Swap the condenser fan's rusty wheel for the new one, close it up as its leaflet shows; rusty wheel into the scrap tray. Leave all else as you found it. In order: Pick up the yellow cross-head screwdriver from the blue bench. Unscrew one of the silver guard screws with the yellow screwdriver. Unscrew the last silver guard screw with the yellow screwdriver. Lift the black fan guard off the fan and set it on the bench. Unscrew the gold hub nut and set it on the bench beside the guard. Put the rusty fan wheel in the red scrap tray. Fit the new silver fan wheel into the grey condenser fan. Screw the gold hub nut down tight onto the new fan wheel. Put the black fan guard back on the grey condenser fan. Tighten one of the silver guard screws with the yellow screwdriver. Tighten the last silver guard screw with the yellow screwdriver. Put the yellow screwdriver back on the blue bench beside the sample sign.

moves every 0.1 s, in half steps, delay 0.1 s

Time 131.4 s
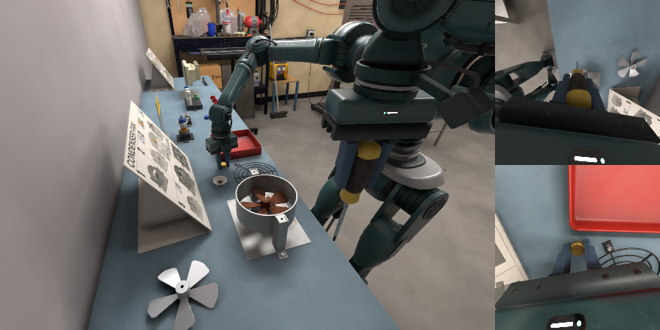C533 R473622436500600499584501554024e507526489 L536547317500600500400500496029e601503283

hold
R500506500500498500518
hold
R500502500500500500500
hold
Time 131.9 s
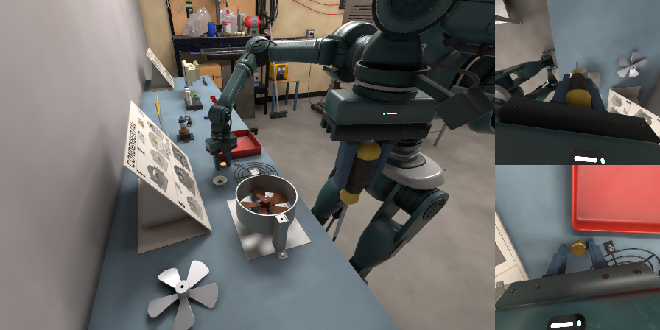C533 R472623436499600499584501555042e507526489 L536547317500600500400500496029e601503283

R506492502
R506470502
R514440498500496500504
R532422495500490500500
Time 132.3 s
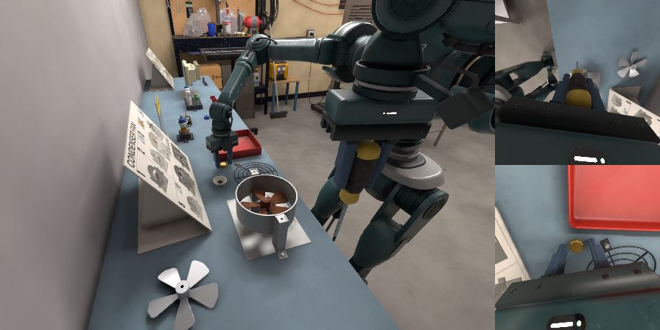C533 R473619436500600499584501554042e507525490 L535547317500600500400500496029e601503283

R550410485500486500500
R565402471500484500500e514440518
R573404450500482500500
R577412434500482498500
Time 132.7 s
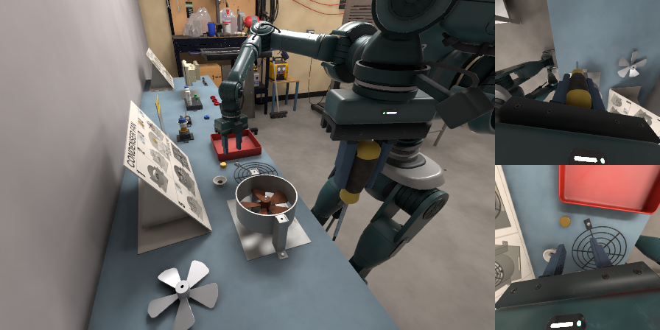C533 R485600432499600499578501563046e510514495 L536547317500600500400500496029e601503283

R576424420502482498500
R576438410502482500500
R574452398500480500500
R570462390498480498500e484472404
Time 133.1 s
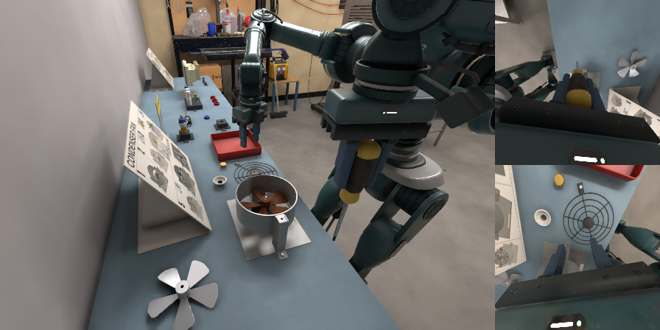C533 R501585415499600500569501573046e509505488 L536547317500600500400500496029e601503283

R562476387500482498500
R555488379500482500500
R543506377500482500500
R529524375498482498500
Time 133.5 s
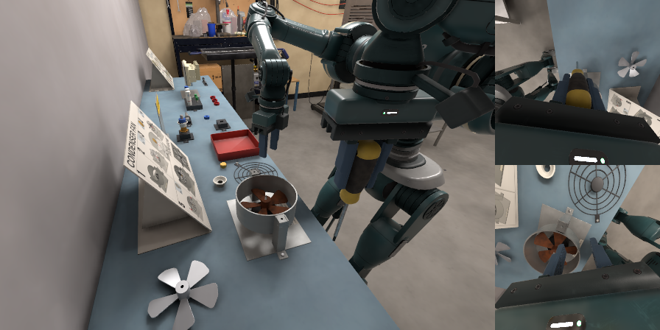C533 R514581391499600500558500581046e506501465 L536547317500600500400500496029e601503283

R506542388498482500500
R478556412498484500500
R465558445498488500500
R467552473498492500500
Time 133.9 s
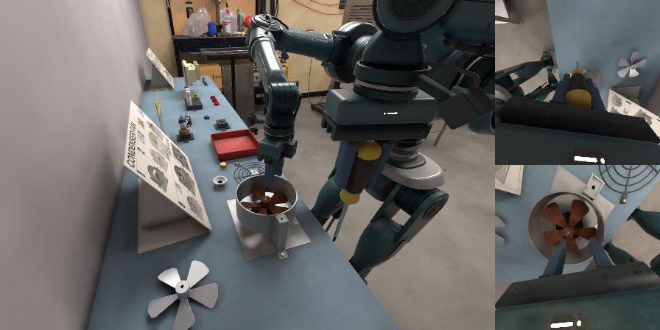C533 R514590370500600500548500588046e508509442 L536547317500600500400500496029e601503283

R476538493
R488522500
R494510502
R498506500
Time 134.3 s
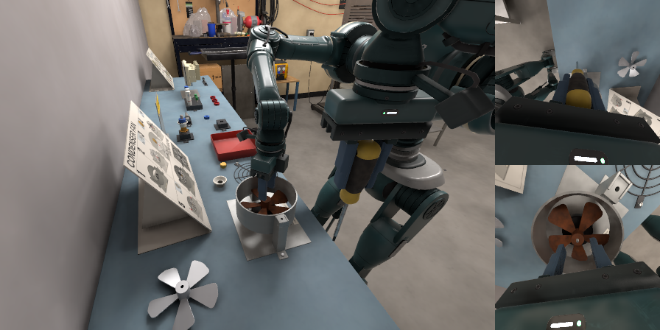C533 R510596368500600500546500589046e508515438 L536547317500600500400500496029e601503283

hold
hold
hold
R500516502
R500532502
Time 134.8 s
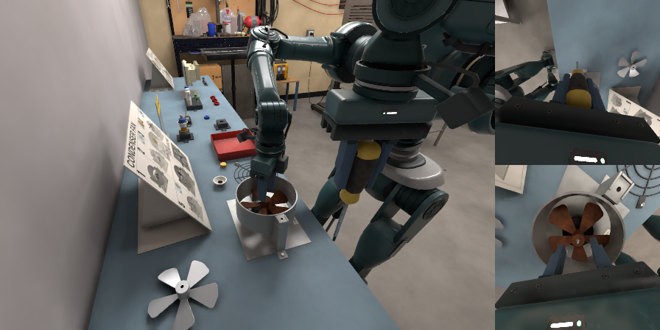C533 R510597368500600499546501589046e508516438 L536547317500600500400500496029e601503283

R500540502502498500500
R500534500
R500524500
R500514500
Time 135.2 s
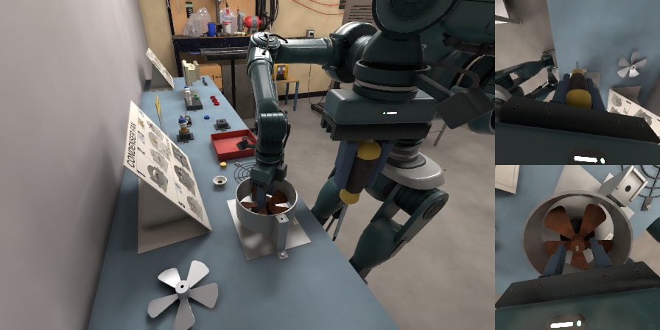C533 R510604368500600500545500589046e508520437 L536547317500600500400500496029e601503283

hold
hold
hold
R500500500500500500460
R500500500500500500460
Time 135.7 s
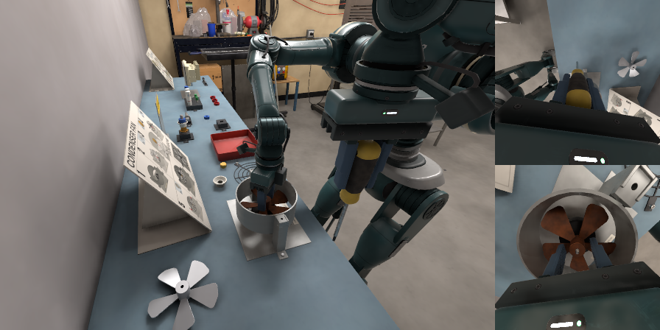C533 R510606368500600500545500589046e508521437 L536547317500600500400500496029e601503283

R500500500500500500460
R500500500500500500464
hold
hold
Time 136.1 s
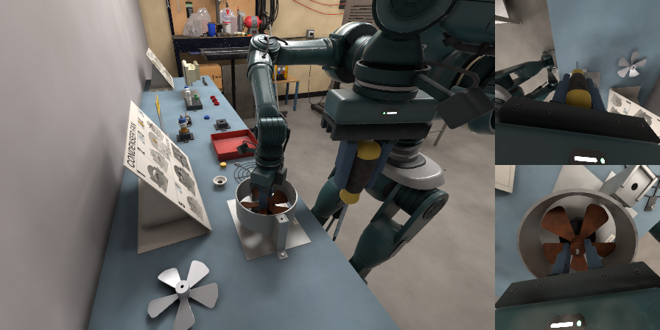C533 R510606368500600500545500589027e508521437 L536547317500600500400500496029e601503283

hold
hold
R500470500
R500436500
R500402500
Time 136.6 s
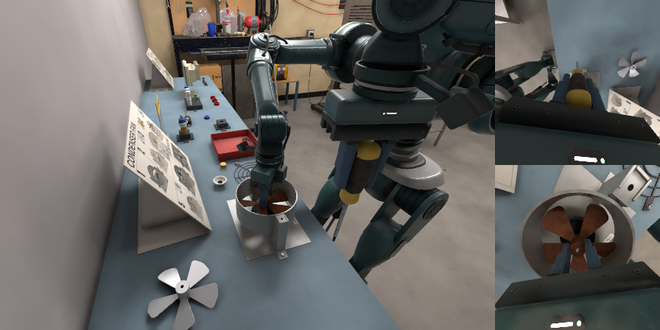C533 R510602368500600500545500589026e508520437 L535547317500600500400500496029e601503283

R500390500
R500398500e506442512
R502424500e508454506
R502460500
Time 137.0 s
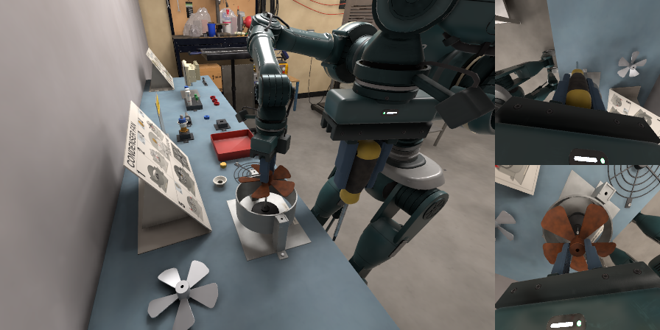C533 R510581368500600500545500589026e508508440 L536547317500600500400500496029e601503283

R500486500
hold
hold
hold
B503496498
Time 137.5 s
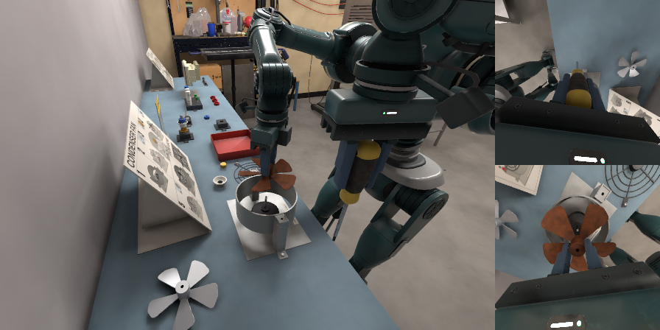C533 R510578368500600500545500589026e509505441 L536547317500600500400500496029e601503283

B508491495
B509490494
B506494497
R502498498
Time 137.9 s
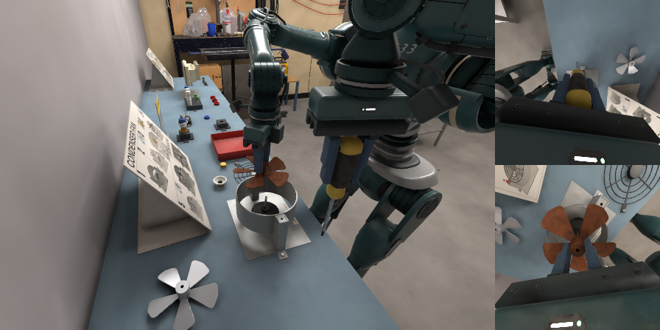C533 R505579372500600500546500589026e506505444 L530547320500600500400500497029e597503285

hold
hold
hold
hold
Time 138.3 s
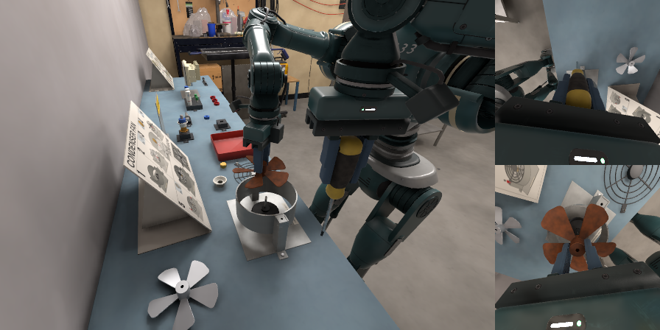C533 R506578371500600500546500589026e506505444 L531547320500600500400500497029e596503285

hold
R497482524
R489466552
R480462586
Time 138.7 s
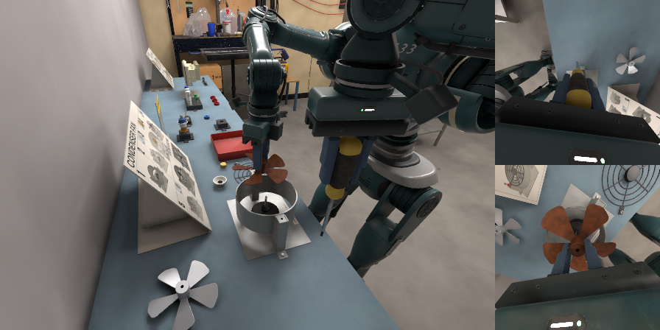C533 R505576374500600500546500589026e505504446 L531547320500600500400500497029e596503285

R476470611
R473476627
R473484631
R473490633
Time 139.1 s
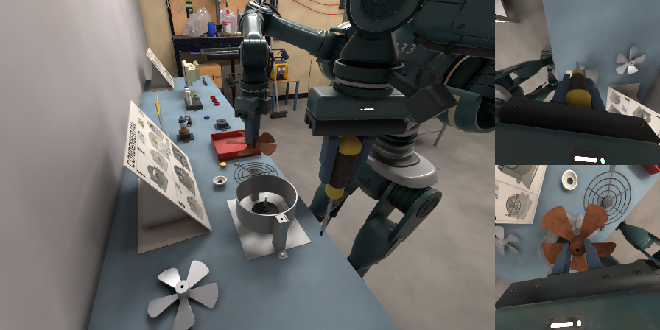C533 R500570397500600499546501589026e504500467 L531547320500600500400500497029e596503285

R473496633
R473502633e535512617
R471508633e545516615
R473514631e550522607
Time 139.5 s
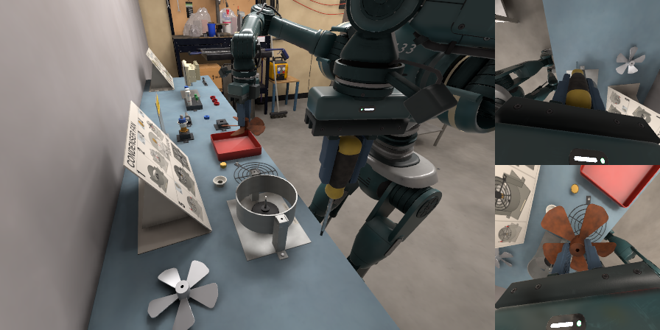C533 R494570424500600499546501589026e509501494 L531547320500600500400500497029e596503285

R473522631
R475530627
R475542627
R475556619502500500500
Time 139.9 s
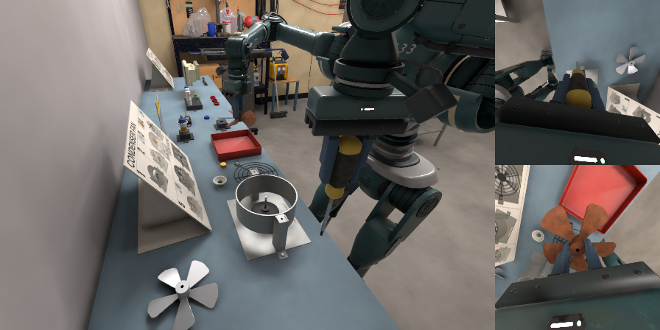C533 R488575451500600499546501589026e520508516 L531547320500600500400500497029e596503285

R476572609
R482590584
R487604564
R493594536
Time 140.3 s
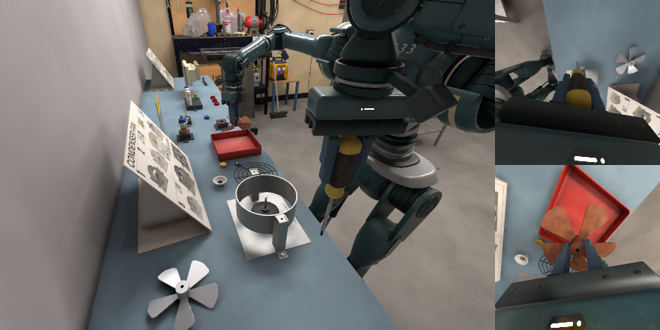C533 R483591472500600500546500589026e530517527 L531547320500600500400500497029e596503285

R496570514
R498542502
R500520500
R500506498500500500500
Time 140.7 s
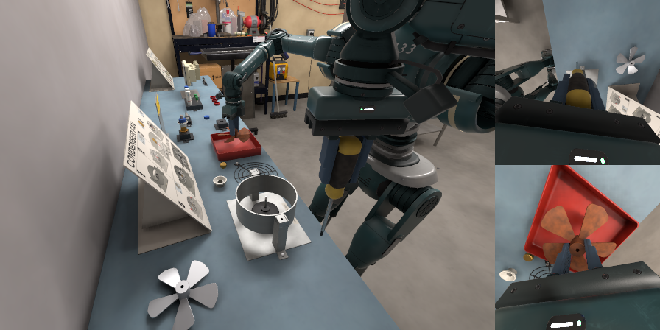C533 R482605475500600500546500589026e529521527 L531547320500600500400500497029e596503285

R500502498
hold
R502500500
hold
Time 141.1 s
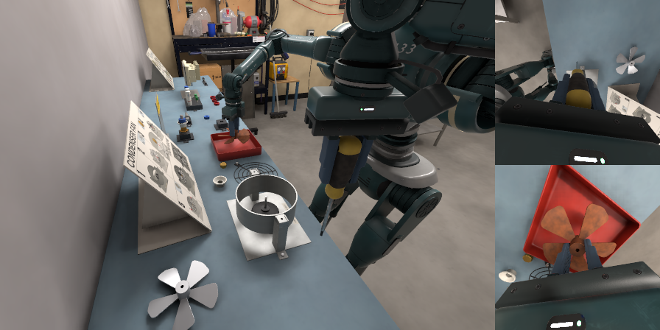C533 R482605475500600500546500589026e528522527 L531547320500600500400500497029e596503285

hold
R500520498
R502540494
R502550494
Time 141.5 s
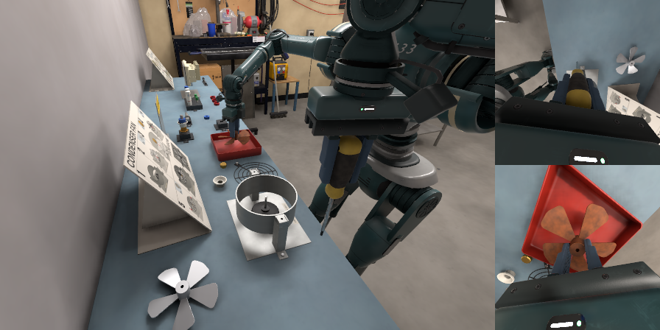C533 R483608474500600500546500589026e528522527 L531547320500600500400500497029e596503285

R500544496500498500500
R500532498
R500520500
R500510500
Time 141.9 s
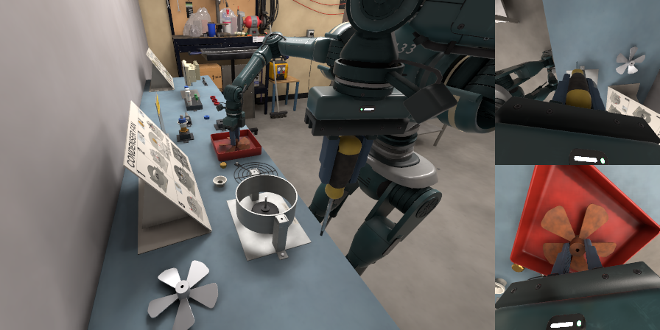C533 R483616474500600500545500589026e525524524 L531547320500600500400500497029e596503285

R500506500
hold
hold
R500504500500500500518
hold
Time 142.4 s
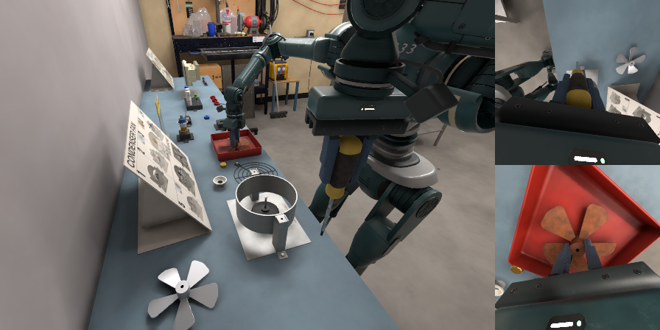C533 R483617474500600500545500589026e525525524 L531547320500600500400500497029e596503285

hold
hold
hold
hold
R500486500
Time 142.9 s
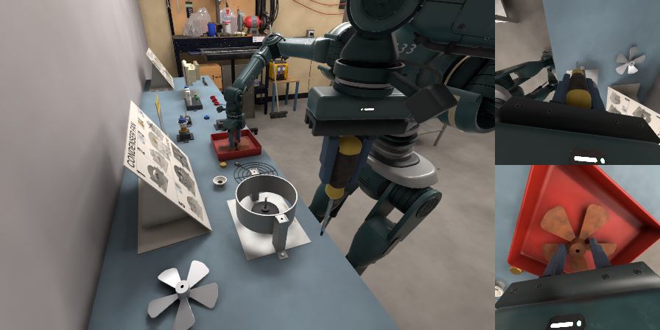C533 R483618474500600500545500589044e525525523 L531547320500600500400500497029e596503285

R500462500
R500432500
R500406500
R500392500
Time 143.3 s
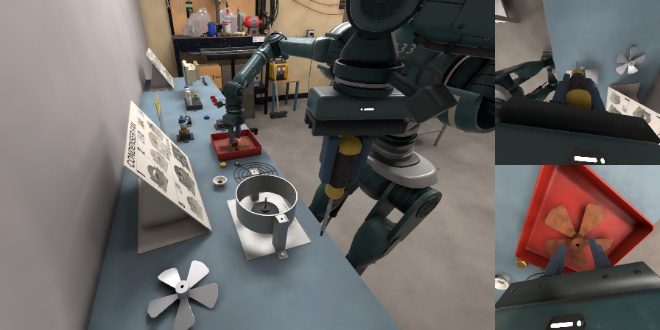C533 R483610474500600500545500589044e527523525 L531547320500600500400500497029e596503285

R498388500
R500402500500502498500e514474508
R500426500e508478504
R500452500e504488502
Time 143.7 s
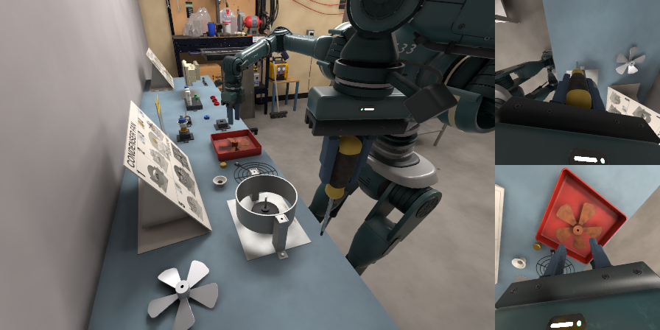C533 R483588474500600500545500589044e532519529 L531547320500600500400500497029e596503285

R500480500
R500496500
hold
hold
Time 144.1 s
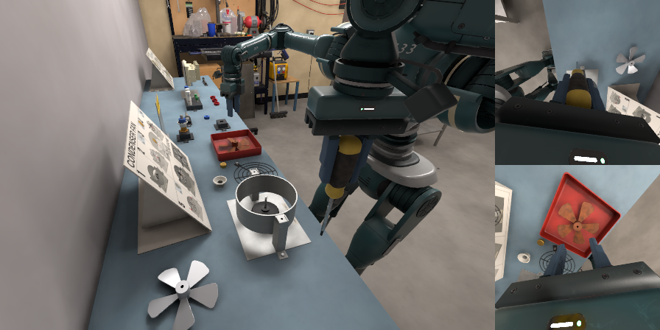C533 R483582474500600500546500589044e532517529 L531547320500600500400500497029e596503285

B501501503
B505506513
B511512528
B516519544
B520524556
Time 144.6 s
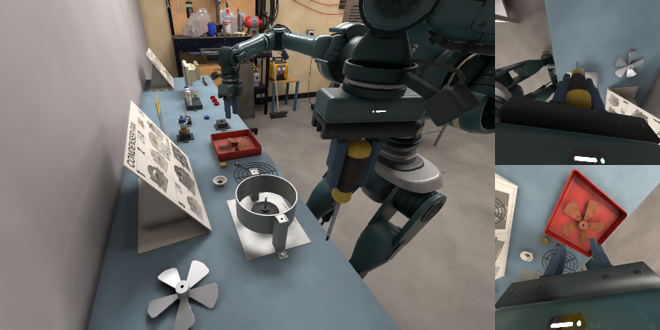C533 R480582467500600499543500591044e527518524 L533547315500600500400500493029e600503282

B524529565
B526532571
B527534575
B527533575
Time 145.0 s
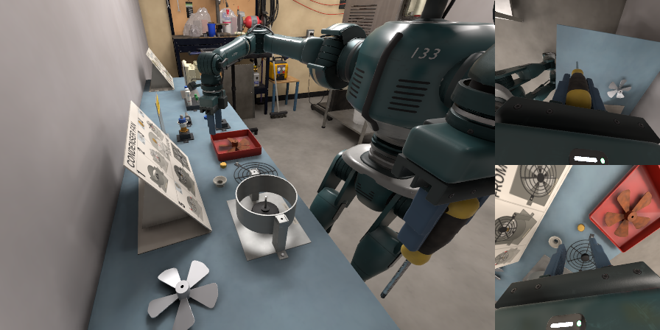C533 R467582429500600500525500597044e504517493 L548547289500600500403500475029e619503269

B526532573
B523529566
B520525556
B516519544
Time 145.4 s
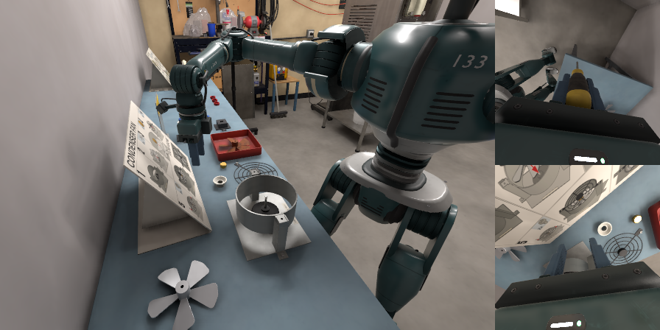C533 R462582383500600500505500600044e484517454 L570547263500600500410500455029e644503258

B511512530
R498500504 B505506516
hold
hold
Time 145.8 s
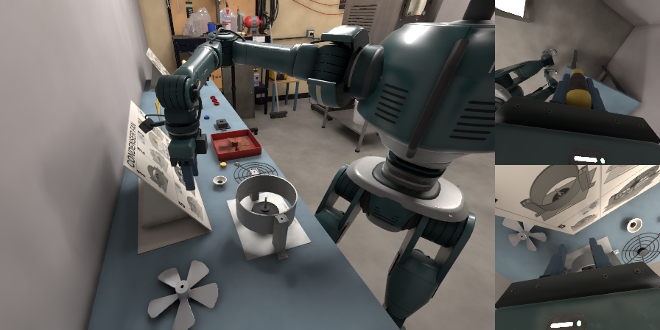C533 R464582361500600500495500600044e478517434 L582547252500600500415500447029e656503255

hold
hold
hold
hold
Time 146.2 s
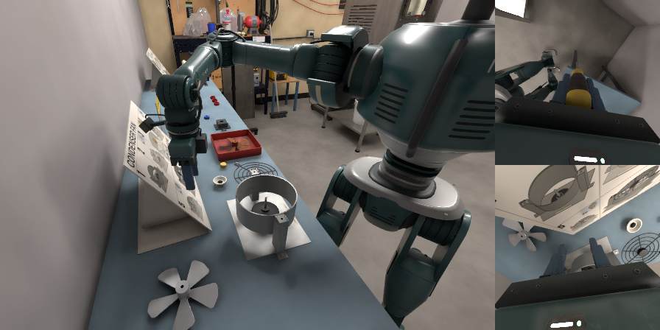C533 R463582362500600500495500600044e479517435 L582547253500600500415500447029e656503256

hold
R500478480500500500504
R499456454
R500452414
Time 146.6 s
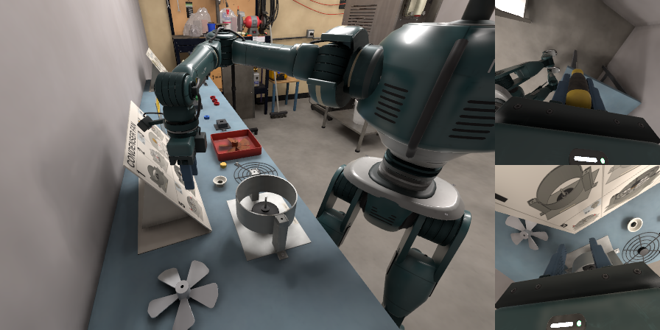C533 R463579359500600500495500600048e478517434 L582547253500600500415500447029e656503256

R499466386
R499490370
R499516368
R499550378e495502376
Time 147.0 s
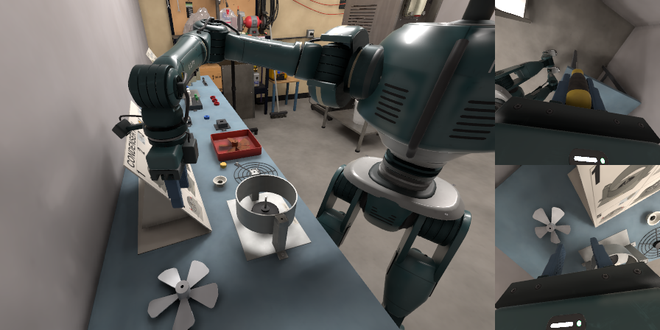C533 R464574336501600501495499600048e473511413 L582547253500600500415500447029e656503256

R500578396
R498604426
R499616452
R497606476
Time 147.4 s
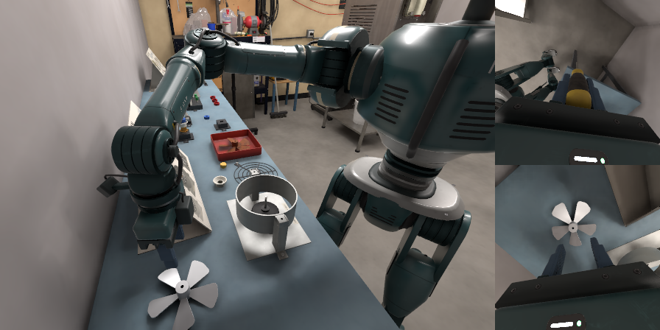C533 R464591316501600501495499600048e473515389 L582547253500600500415500447029e656503256

R498580492
R498548500
R500522502
R500508500
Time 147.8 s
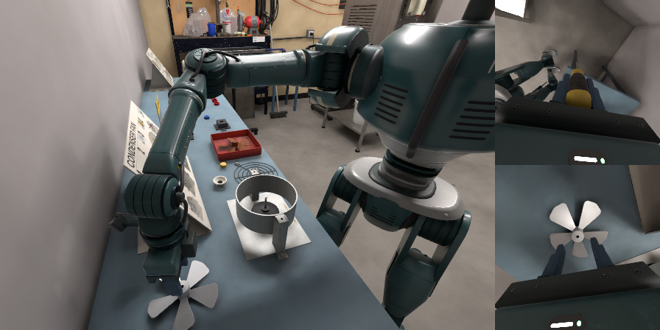C533 R464606314501600500495500600048e474524383 L582547253500600500415500447029e656503256

hold
hold
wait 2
R498522502
R498544502
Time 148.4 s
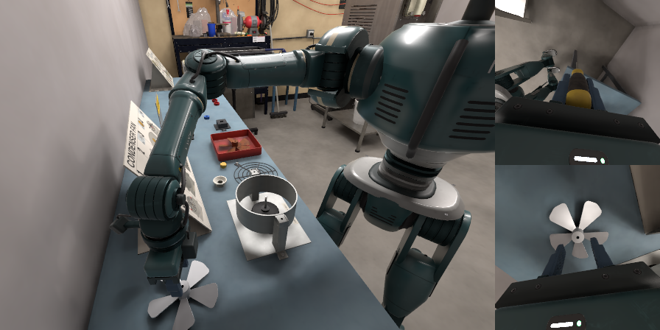C533 R464606314500600500495500600048e474524383 L582547253500600500415500447029e656503256

R500556502
R500550500498500502500
R500534502
R500518502
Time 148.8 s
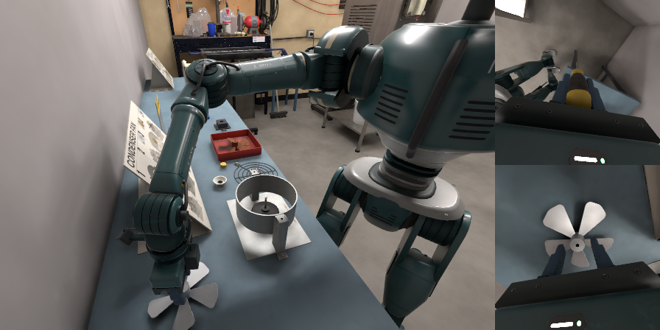C533 R464616314500600500495500600048e475529381 L582547253500600500415500447029e656503256

R500506500500500500500
R500502500
hold
hold
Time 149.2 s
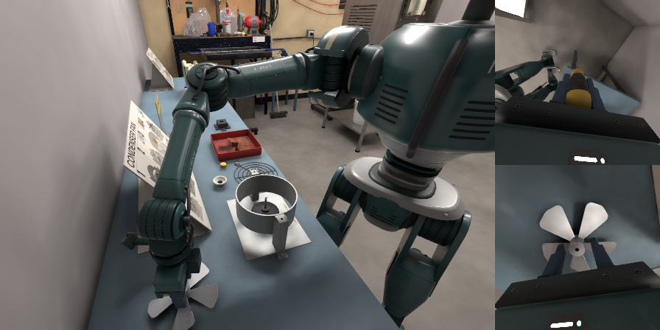C533 R464618314500600500495500600048e475530381 L582547253500600500415500447029e656503256

R500500500500500500460
R500500500500500500460
R500500500500500500460
R500500500500500500466
